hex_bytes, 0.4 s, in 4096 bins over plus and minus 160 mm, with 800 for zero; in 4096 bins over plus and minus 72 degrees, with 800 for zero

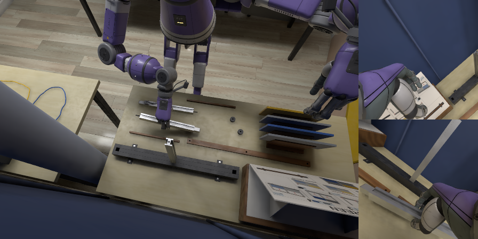R -86 842 373, -3 100 -9, -18 -9 -98, 18, tips 15 30 124, 23 64 125, 7 63 125, -10 40 60. L 297 419 235, 0 100 0, 33 0 94, 42, tips 14 -18 124, 24 -75 125, 7 -75 125, -10 -40 66. Base. Camera 1657, -4 91 42, 100 4 0

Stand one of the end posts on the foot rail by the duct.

5C79FD5D080263A7D5F437F178183480583E80F7FA84081080080D7EE800800800800800800907800800800800800800800800800800800800800800800
